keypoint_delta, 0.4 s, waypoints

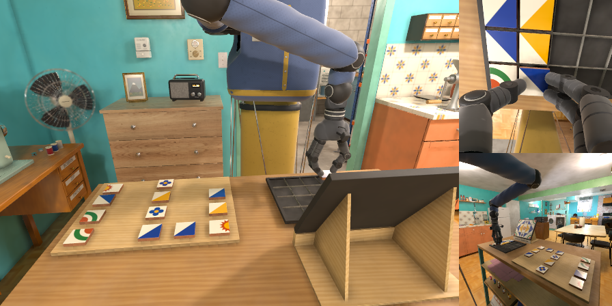R 328 382 761, 0 100 0, -100 0 -9, 28, tips 0 -26 176, 15 25 178, -15 25 178. Camera 1296, -1 39 92, 100 2 0

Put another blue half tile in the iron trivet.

R502504502487500498517500500t500514495i500489497m500489497
